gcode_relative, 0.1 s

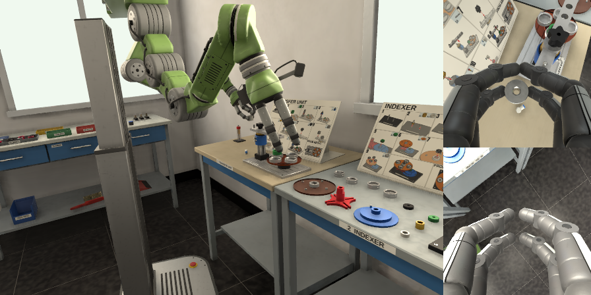R 316 -696 299, 29 -22 -93, -36 -93 10, 4, tips 18 -10 147, 18 10 147, -18 10 147, -18 -10 147. L 536 177 214, 43 -55 -71, -79 -61 -1, 0, tips 19 9 142, 18 -4 140, -18 -21 146, -18 21 146. Base. Camera 63 -1243 455, 20 94 -26, 97 -23 -8

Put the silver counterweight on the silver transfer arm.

T1 G91 G1 X0.0 Y0.0 Z0.0 A0.0 B0.0 C0.0 S4.0
T2 G91 G1 X-2.0 Y-20.2 Z3.7 A0.3 B0.0 C-2.2 S0.0
